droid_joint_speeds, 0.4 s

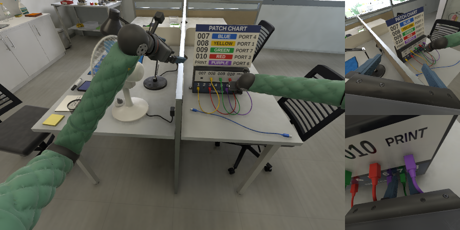R joints 83 55 -102 93 -141 46 70, 957 -418 55, 72 -8 -69, -11 -99 -1, 26. L joints 50 19 -34 122 -144 80 -1, 775 -32 374, 72 -56 -42, -70 -62 -36, 110. Torso joints 609. Base. Camera 147 -7 622, 72 -3 -69, -4 -100 0

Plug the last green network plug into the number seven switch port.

[0.01, 0.03, 0.01, 0.05, 0.00, 0.03, 0.00, 0.77, 0.00, 0.00, 0.00, 0.00, 0.00, 0.00, 0.00, 0.00, 0.000, -0.001, 0.000, -0.002]
